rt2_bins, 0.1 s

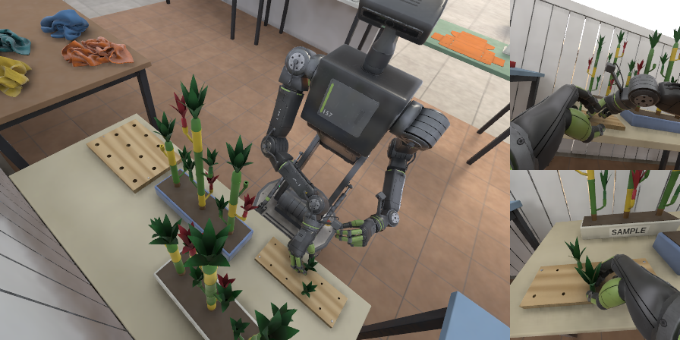R 433 201 13, 22 61 -77, 94 -34 0, 14, tips 15 32 124, 24 61 126, 6 61 125, -10 40 66, -21 39 60. L 269 214 74, 57 -74 -35, -76 -32 -56, 28, tips 14 -25 125, 24 -68 125, 6 -69 125, -10 -41 66, -21 -40 59. Base. Camera 813 142 872, -53 -31 -79, -64 76 13

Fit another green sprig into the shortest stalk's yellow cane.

0 128 128 128 128 128 128 241 128 130 128 128 127 128 128 127 128 128 128 128 128 128 128 128 128 128 128 128 128 180 128 128 128 128 128 128 128 128 128 128 128 128 128 128 128 128 128 128
